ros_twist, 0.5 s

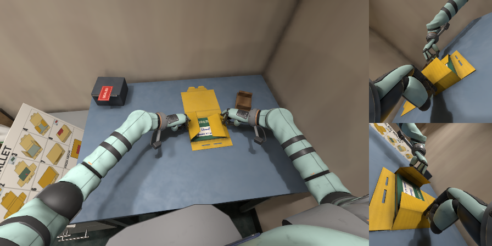R 454 -308 811, 32 29 -90, 66 62 43, 0, tips 18 37 68, 15 36 103, 5 37 62. L 471 -154 807, 6 -41 -91, -14 90 -42, 0, tips 18 -37 68, 15 -39 104, 5 -37 62. Base. Head -17 50. Camera 113 -23 1390, 54 -19 -82, -29 -96 3

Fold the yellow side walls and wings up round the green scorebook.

right_twist: {linear: {x: -0.009, y: -0.023, z: 0.006}, angular: {x: 0.00, y: 0.00, z: 0.00}}
right_gripper: {position: 0.000}
right_thumb: {thumb_x: 0.000, thumb_y: 0.000, thumb_z: 0.000}
right_index: {index_x: 0.000, index_y: 0.002, index_z: 0.001}
right_middle: {middle_x: 0.000, middle_y: 0.000, middle_z: 0.000}
left_twist: {linear: {x: -0.001, y: 0.000, z: 0.000}, angular: {x: 0.00, y: 0.00, z: 0.00}}
left_gripper: {position: 0.000}
left_thumb: {thumb_x: 0.000, thumb_y: 0.000, thumb_z: 0.000}
left_index: {index_x: 0.001, index_y: -0.002, index_z: 0.001}
left_middle: {middle_x: 0.000, middle_y: 0.000, middle_z: 0.000}
cmd_vel: {linear: {x: 0.000, y: 0.000}, angular: {z: 0.000}}
head: {pan: 0.00, tilt: 0.00}
